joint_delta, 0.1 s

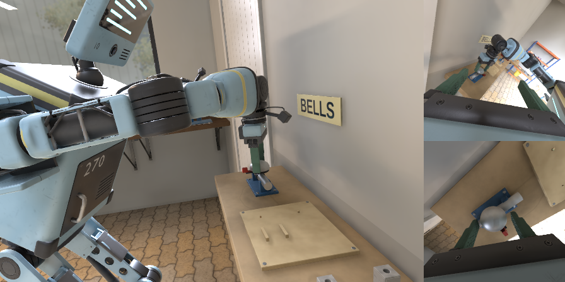R joints 126 4 -94 67 -82 89 74, 569 16 72, 0 0 -100, -20 -98 0, 70. L joints 20 69 36 137 -60 47 -2, 402 255 267, 51 -84 -19, -76 -55 35, 110. Torso joints 375. Base. Camera 558 -683 315, -16 96 -23, 98 13 -13

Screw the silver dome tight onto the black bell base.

R505500503500503505501500 B500500500
